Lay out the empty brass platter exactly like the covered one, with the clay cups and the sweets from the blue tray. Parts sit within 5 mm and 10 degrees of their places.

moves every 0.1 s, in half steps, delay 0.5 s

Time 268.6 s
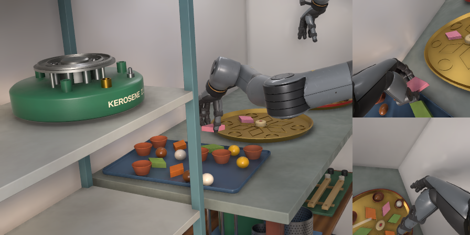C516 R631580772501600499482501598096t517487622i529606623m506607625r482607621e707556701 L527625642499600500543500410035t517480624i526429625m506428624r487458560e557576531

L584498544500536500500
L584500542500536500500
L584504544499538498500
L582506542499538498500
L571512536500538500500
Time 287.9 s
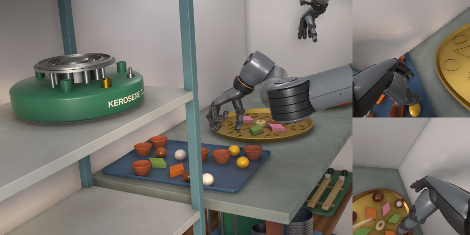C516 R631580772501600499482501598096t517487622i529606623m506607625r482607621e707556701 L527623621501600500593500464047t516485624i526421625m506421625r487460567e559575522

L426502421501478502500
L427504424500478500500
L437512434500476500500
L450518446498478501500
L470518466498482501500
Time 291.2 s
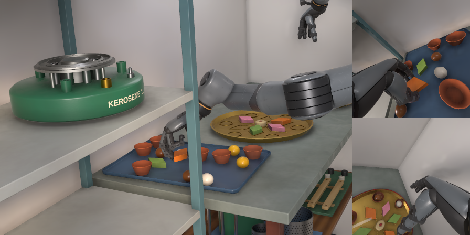C516 R631580772501600500482501598096t517487622i529606623m506607625r482607621e707555701 L500626597500600500600500491035t517479623i526428625m506428625r487460561e563571512

L557500592502526499500
L555500593502526499500
L555500591500526500500
L555498591500524500500
L557500590502524499500
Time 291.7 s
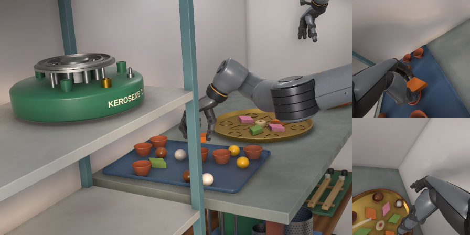C516 R631580772501600500482501598096t517487622i529606623m506607625r482607621e707556701 L513625620500600500595500469034t517479623i526428625m506428625r487459559e558576525

L557500590502526499500e500506568
L557498590501526502500e503502571
L557502592501526502500e508504578
L554506589502526499500
L548512578502526499500
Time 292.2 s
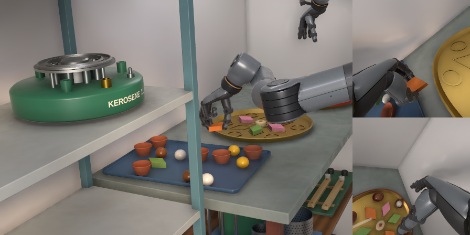C516 R631580772501600500482501598096t517487622i529606623m506607625r482607621e707556701 L529625645500600500585499447034t517479623i526428625m506428625r487459559e556582543

L539518560502524499500
L524518536502518499500
L510516516502514499500
L501510504
hold
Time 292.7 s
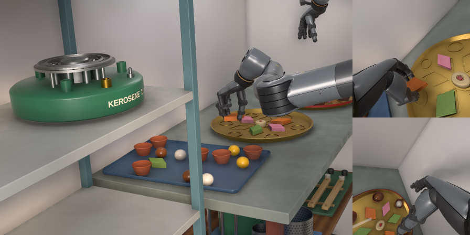C516 R631580772501600500482501598096t517487622i529606623m506607625r482607621e707556701 L544626670500600500569500428034t517479623i526428625m506428625r487459559e559583562

hold
hold
hold
L499514498500502500500
L500526496498504501500
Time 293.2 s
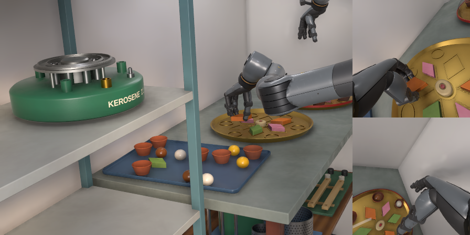C516 R631580772501600500482501598096t517487622i529606623m506607625r482607621e707556701 L548630677501600500559500419034t517479623i526428625m506428625r487459559e560585566

L501530497498504501500
L500526500501504502500t500497500i500502500m500502499
L500518500t500499500i500501500m500501500
L500508500t500501500i500499500m500499500
Lt500501500i500498500m500498500
Lt500502500i500497500m500497500
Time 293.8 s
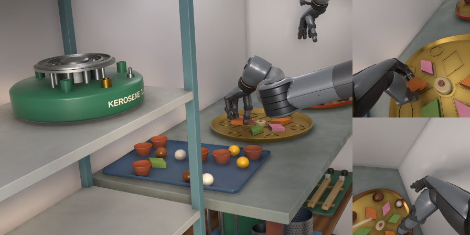C516 R631580772501600499482501598096t517487622i529606623m506607625r482607621e707556701 L548634677500600500557499418034t517479623i526428625m506428625r487459559e560586565

Lt500502500i500497500m500497500
Lt500502500m500497500
L499498498m500497500r500501503
L499486498m500498500r500501505
L498472494m500499500r500501505e492480496
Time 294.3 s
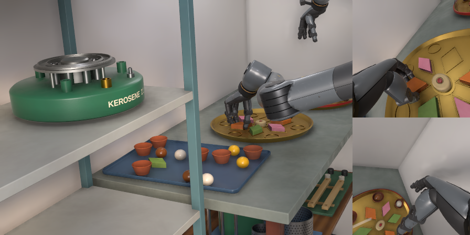C516 R631580772501600500482501598096t517487622i529606623m506607625r482607621e707556701 L548637677500600500557500418039t516481624i526425625m506426625r487459559e561588565

L486454484500496500500r500500504
L472442470499492498500r500500503
L454446451499488498500
L439464433500486500500t500503500i500498500m500498500
L429482422500484500500t500508500i501492500m500493500
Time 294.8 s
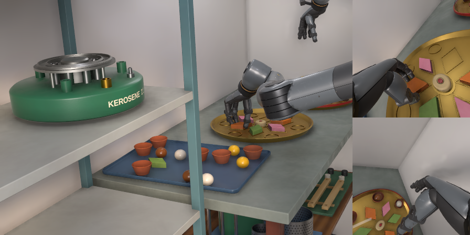C516 R631580772501600499482501598096t517487622i529606623m506607625r482607621e707556701 L548634676500600500557500418043t516482624i526424625m506423625r487460564e560586565

L426492421500484500500t500512500i501488500m500489500e490482433
L429498422500484500500
L429498422500482500500
L428500420498482501500
L427500423498484501500
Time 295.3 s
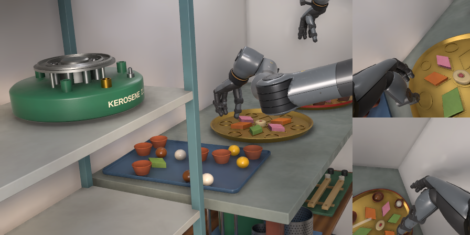C516 R631580772501600499482501598096t517487622i529606623m506607625r482607621e707556701 L532623660500600500567500426051t516487624i527419625m506419625r487460566e556581552

L427500423500484500500
L428500420500482500500
L428500420500484500500e504482460
L429498422500484500500e506482464
L429498422500482500500e507484468
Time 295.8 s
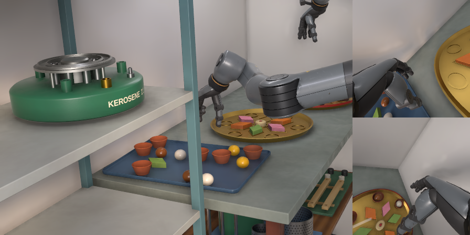C516 R631580772501600499482501598096t517487622i529606623m506607625r482607621e707556701 L513623638500600500578500437066t516495624i527412625m506412625r487460566e556577536

L429500422500482500500
L427500423500484500500
L429500422498484501500
L428504420498484501500
L429506424500484500500
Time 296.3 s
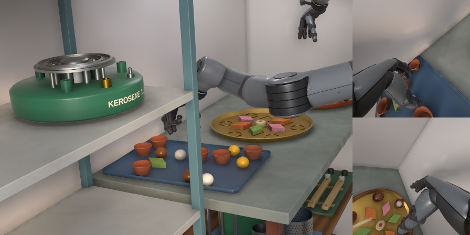C516 R631580772501600499482501598096t517487622i529606623m506607625r482607621e707555701 L493623617500600500587500451066t516495624i527412625m506412625r487460566e558573525

L439510433500482500500
L453516447500482500500
L471520468501486502500
L486518486499492503500
L496510495498496501500
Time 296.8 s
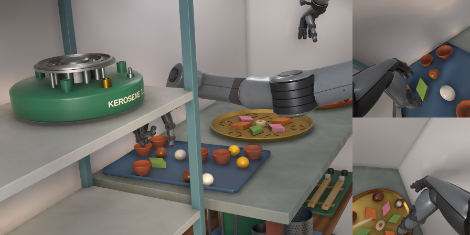C516 R631580772501600499482501598096t517487622i529606623m506607625r482607621e707555701 L475623597501600500593500463066t516495624i527412625m506412625r487460566e559572521

hold
L500498500
hold
hold
hold
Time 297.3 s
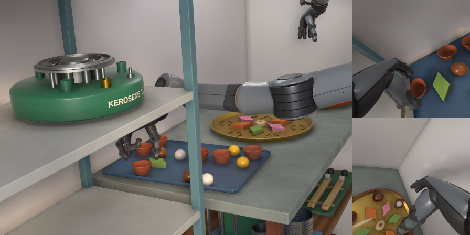C516 R631580772501600500482501598096t517487622i529606623m506607625r482607621e707555701 L468628589500600500596500473066t516495624i527412625m506412625r487460566e559574522

L501512502
L500526504e500504504
L499532503
L498528501t501496500i500502500m500503500
L500520500t501494500i500504500m500505500
L502510499
Lt500495500i500504500m500505500
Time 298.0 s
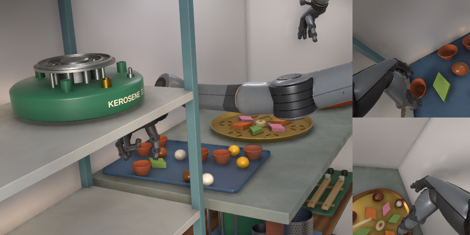C516 R631580772501600500482501598096t517487622i529606623m506607625r482607621e707556701 L468629590500600500596500473066t516495624i527412625m506412625r487460566e559575523

L500500500t500496500i500504500m500505500
Lt500496500i500504500m500505500
Lt500496500i500504500m500505500
L500500500t500496500i500505500m500505500
Lt500501500i500505500m500500499
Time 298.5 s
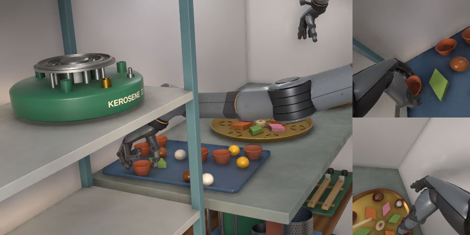C516 R631580772501600500482501598096t517487622i529606623m506607625r482607621e707556701 L467635590500600500596500473057t517490624i527415625m506416625r487460566e559576523

L500498500t499500500i500501500m500501500
L502490499t500495499i500501499m500503499r500500499
L503478503t500493500r500500497
L514462514
L529450526500504500500i500502500m500504499r500500497
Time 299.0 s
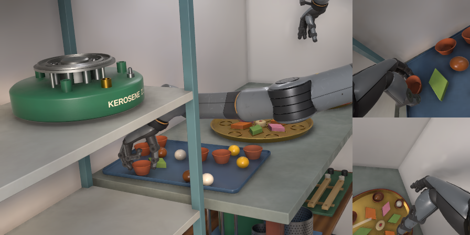C516 R631580772501600500482501598096t517487622i529606623m506607625r482607621e707556701 L467635590500600500596500473049t517487624i526421625m506422625r487460566e559576523

L548454544500508500500i500503500r500500497
L563466560500508500500
L570482568500508500500t501494499r500499498
L573492571500510500500e495498510
L575498570499510498500e495500515
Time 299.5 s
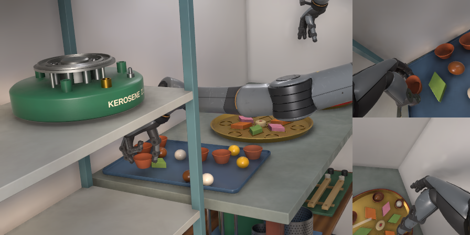C516 R630580772501600500482501598096t517487622i529606623m506607625r482607621e707556701 L470627593500600500596500472048t517486624i527421624m506422625r487460563e559574522

L573498571499510498500e496508518
L575502570500510500500e494508524
L575500570502510499500
L572500569502508499500
L573500571500508500500
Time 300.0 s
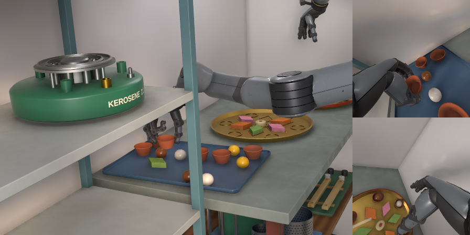C516 R631580772501600500482501598096t517487622i529606623m506607625r482607621e707556701 L489622611500600500593500464048t517486623i526421624m506422624r487459561e558573523

L573500571499510498500
L573500571499510498500
L575500570500510500500
L575500570500510500500e498508552
L575504570500510500500e500508558
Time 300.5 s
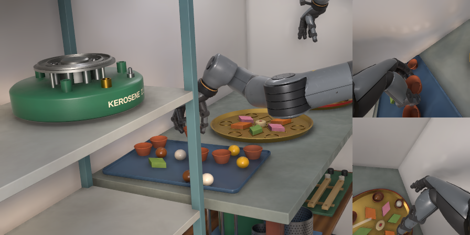C516 R631580772501600500482501598096t517487622i529606623m506607625r482607621e707556701 L509623630500600500590500457047t517486623i526421624m506422624r487459561e557576531

L572506569500508500500e503512561
L562514558502508499500e505514549
L547516547502510499500
L530520529500508500500
L515516512500506500500
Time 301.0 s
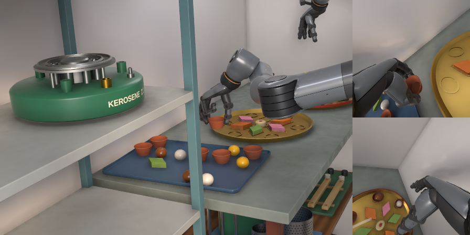C516 R631580772501600500482501598096t517487622i529606623m506607625r482607621e707556701 L530623650500600500586500448047t517486623i526421624m506422624r487459561e556580545

L505510502
hold
hold
hold
hold
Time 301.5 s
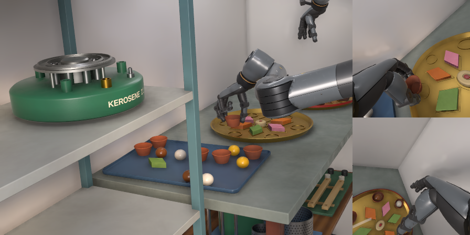C516 R631580772501600499482501598096t517487622i529606623m506607625r482607621e707556701 L541627661500600500581500442047t517486623i526421624m506422624r487459561e557583554

L500514500
L502528499
L502532499
L500526500t500496500i500501500m500503500r500500499
L500518500t500499500m500501500
L500510500t500501500i500499500m500499500r500500501
Lt500501500i500499500m500499500r500500501
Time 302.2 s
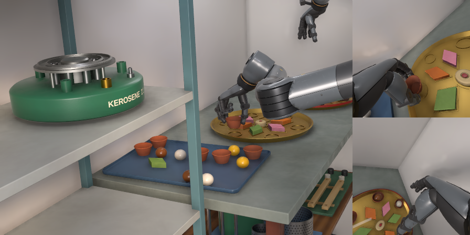C516 R631580772501600500482501598096t517487622i529606623m506607625r482607621e707556701 L541631661500600500581500442047t517486623i526421624m506422624r487459561e558585554

Lt500502500i500498500m500498500
Lt500502500i500497500m500497500
Lt500502500m500497500
L499498498m500497500r500501503
L499486498t500507500i501494500m500493500r500501504
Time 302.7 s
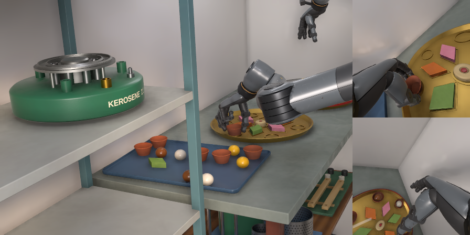C516 R631580772501600500482501598096t517487622i529606623m506607625r482607621e707556701 L541635661500600500581500442049t517487623i527421624m506422625r487459560e558587554

L496472495500498500500t500506500m500493500r500501504
L480458482500494500500r500500503
L464450466500488500500i500498500
L443456451500480500500e490472467
L428470439500474500500t500496500i500504500m500503500r500500501e492474460
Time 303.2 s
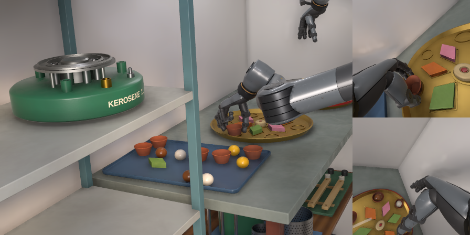C516 R631580772501600499482501598096t517487622i529606623m506607625r482607621e707556701 L541634661500600500581500442057t517490623i527417624m506417625r487460563e558586554

L421484431500470500500t500494500i499506500m500505500e496484459
L421496429500470500500e498490460
L419500430500472500500t500495500i499505500m500505500e499488462
L419500430500472500500t500496500i500504500m500505500
L421498429498470501500t500498500i500501500m500501500
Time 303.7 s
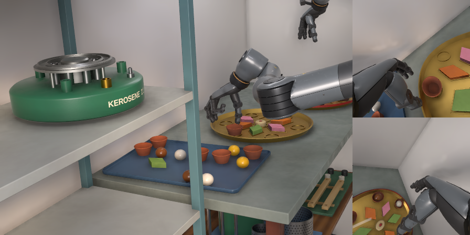C516 R631580772501600499482501598096t517487622i529606623m506607625r482607621e707556701 L529623650500600500589500454066t517494623i527413624m506412625r487460566e556580547

L421500429498470501500t500495500i500503500m500502500r500500497
L421500429500472500500t500501500i500501500r500501500
L419500430500472500500t500496500i500502500m500503500r500500499
L419502430500470500500t500501500i500499500m500501500r500500502e501494491
L424506432501470502500i500499500m500501500e499492496
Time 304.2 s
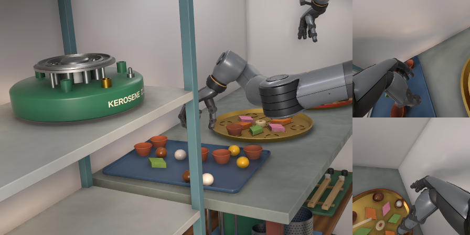C516 R631580772501600499482501598096t517487622i529606623m506607625r482607621e707556701 L507623631500600500598500481051t517487623i527420624m506419625r487460567e556578537

L434510441499472503500t500501500r500500501
L446516452498472501500
L466518470500478500500
L484518487501484502500
L496510495
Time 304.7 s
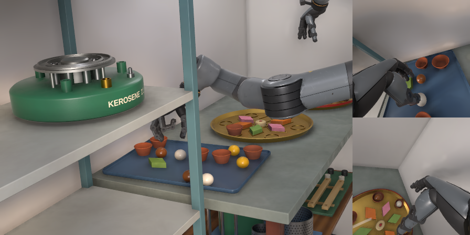C516 R631580772501600500482501598096t517487622i529606623m506607625r482607621e707556701 L485623612501600501600499509048t517485624i526421624m506421625r487460567e556576534

Li500501500
hold
L500500500500498500500
hold
hold
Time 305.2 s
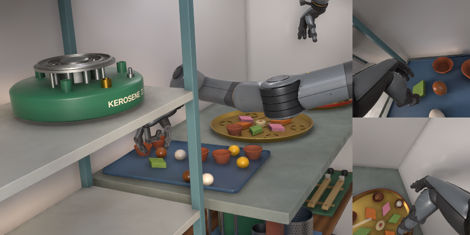C516 R631580772501600500482501598096t517487622i529606623m506607625r482607621e707556701 L477627604500600500597500526048t517486624i527421624m506421625r487460567e556578537

hold
L502516499500502500500
L503534501
L501544502500502500500
L500542500500502500500t500497500i500503500m500503500
L500530500t500495500i500505500m500505500
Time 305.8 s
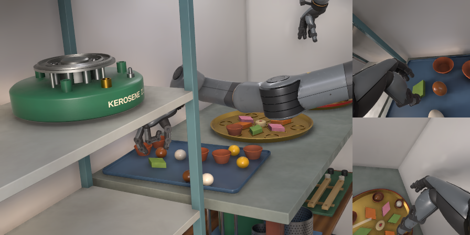C516 R631580772501600499482501598096t517487622i529606623m506607625r482607621e707556701 L477628604500600500596500527048t517486624i526421625m506421625r487460567e556578537

L500514500m500505500
Lt500496500i500505500m500505500
Lt500496500i500505500m500505500
Lt500496500m500505500
Lt500499500i501500500m500501500
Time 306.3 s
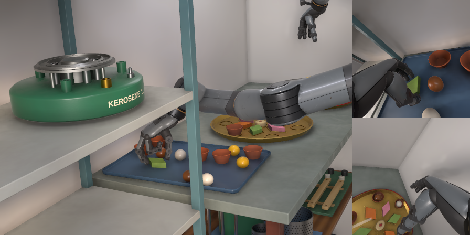C516 R630580772501600499482501598096t517487622i529606623m506607625r482607621e707556701 L477637605500600500597500525044t517484624i526424625m506423625r487460567e557582538

L502498499t500495499i500501500m500501499r500500498
L502490499m500501499r500500497
L503478503500502500500t500494499i500503499m500503499
L516460515500506500500i500504499m500504499r500500497
L532446529500512500500r500500497e495476493
L552450549500518500500e496476495
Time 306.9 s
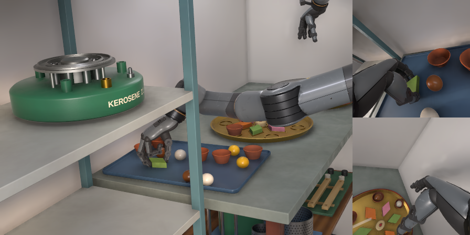C516 R631580772501600499482501598096t517487622i529606623m506607625r482607621e707556701 L477637605500600500597500525036t517481624i526428625m506428625r487460567e557582537

L569464566500524500500r500499498
L578484573499526498500
L579494575499526498500
L579498575500526500500
L579498575500526500500e499504526
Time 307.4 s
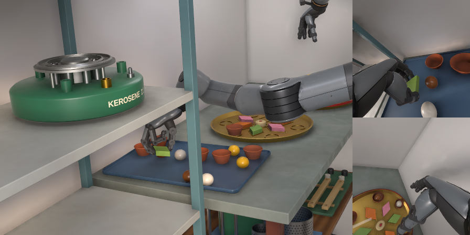C516 R631580772501600500482501598096t517487622i529606623m506607625r482607621e707555701 L484627611500600500599500517035t517480623i526429624m506429625r487460562e556578536

L582500577500526500500i500502500r500499499e498502535
L581502575500526500500e501508536
L581500575500526500500e502510540
L581500575499526498500e503508544
L581498575501526497500e505506547
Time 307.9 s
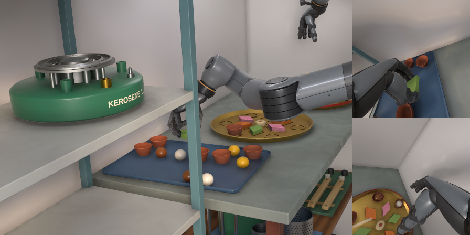C516 R631580772501600500482501598096t517487622i529606623m506607625r482607621e707556701 L505625631500600500600500492034t517480623i526429624m506429624r487459561e556580541

L579500575502526499500e507506548
L581500575500526500500e509506554
L581500575500526500500e512504555
L579500575502526499500e514504556
L579498575502526499500e518502560
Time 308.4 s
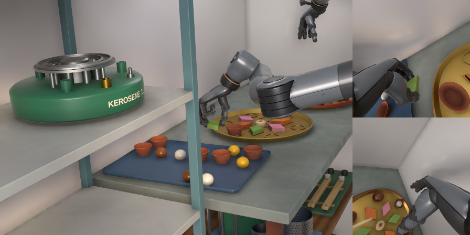C516 R631580772501600500482501598096t517487622i529606623m506607625r482607621e707556701 L530625654500600500594500466034t517480623i526429625m506429624r487458560e556582552

L580500573500526500500e521502558
L580500573500526500500e525498561
L581502575500524500500e530498564
L578506573502524499500e533500560
L568512562502526499500
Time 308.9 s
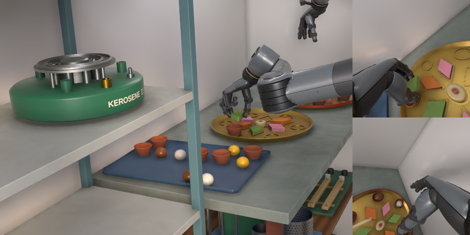C516 R631580772501600500482501598096t517487622i529606623m506607625r482607621e707556701 L550625673500600500584500446034t517480623i526429625m506429624r487458560e560583568

L555516550502526499500
L533518531502520499500
L516516513500514500500
L505510502500508500500
hold
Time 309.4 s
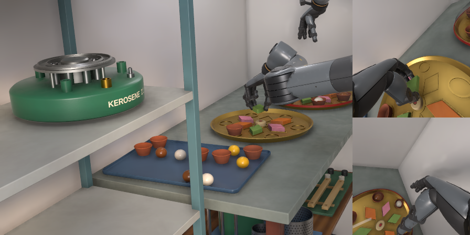C516 R631580772501600499482501598096t517487622i529606623m506607625r482607621e707556701 L571627692500600500568500427034t517480623i526429625m506429624r487458560e568582585

hold
hold
hold
L496514501
L495528504
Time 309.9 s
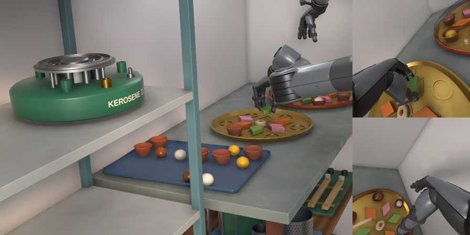C516 R631580772501600499482501598096t517487622i529606623m506607625r482607621e707556701 L576630697500600500559500420034t517480623i526429625m506429624r487458560e571584587

L497532503
L500526500501498502500t501496500m500502500
L502516499t500499500i500501500m500501500
L500508500t500501500i500499500m500499500
Lt500501500i500498500
L499502498t500502500i500497500m500497500
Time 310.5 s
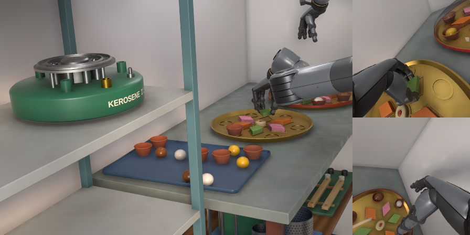C516 R631580772501600499482501598096t517487622i529606623m506607625r482607621e707556701 L575635697500600500560499420034t517480623i526429625m506429624r487458560e571586587

Lt500502500i500497500m500496500
Lt500503500
L500498500t500501500m500496501
L500486500i500499500m500498500r500501502
L495472498i500499500r500501504
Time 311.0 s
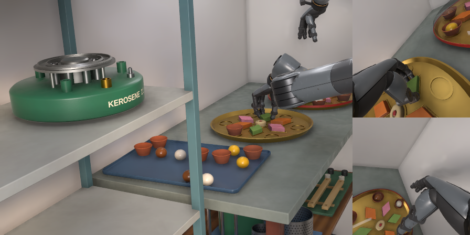C516 R631580772501600500482501598096t517487622i529606623m506607625r482607621e707556701 L575637697500600500560500420037t517481624i526427625m506428624r487458560e572587588

L481452488500496500500r500501505e484476491
L462440478500490500500r500501504e477468483
L436446466499484498500r500501503e472472470
L417464454499480498500t500502500i500497500m500497500
L407480449500478500500t500508500i501491500m500492500
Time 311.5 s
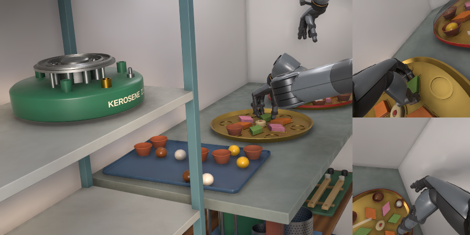C516 R631580772501600499482501598096t517487622i529606623m506607625r482607621e707556701 L575635697500600500560500420043t517483624i526425625m506424625r487458561e571586587

L403492446500478500500t500512500i501488500m500488500
L403498446500478500500t500510500
L403498446500478500500e480492458
L403500446498478501500e484492463
L403500446500478500500e486494469
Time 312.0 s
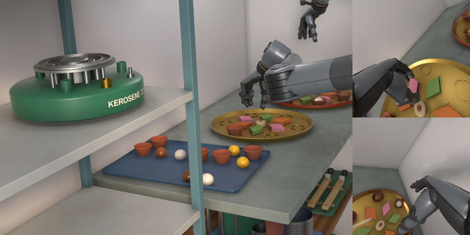C516 R631580772501600499482501598096t517487622i529606623m506607625r482607621e707556701 L559623689500600500570500429045t517484624i526423625m506422624r487460566e564580579

L403502446500478500500e489494470
L403500446501478502500e490494474
L406500447501480502500e491494482
L403500446500478500500
L403498446500478500500
